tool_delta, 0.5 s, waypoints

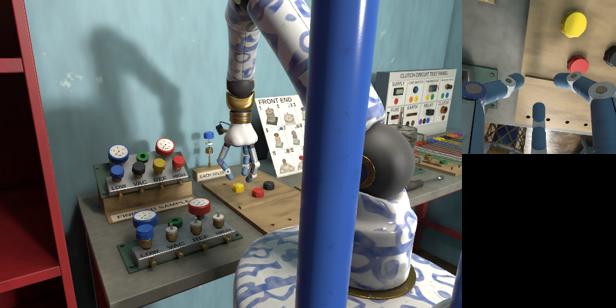R 25 321 871, 1 100 -1, 98 -1 19, 43, tips 0 -30 146, 26 15 146, -26 15 147. Base. Camera 407, 0 29 96, 100 1 0

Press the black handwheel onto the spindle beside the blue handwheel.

R588609534500501500499i500500500m500500500 B500500500
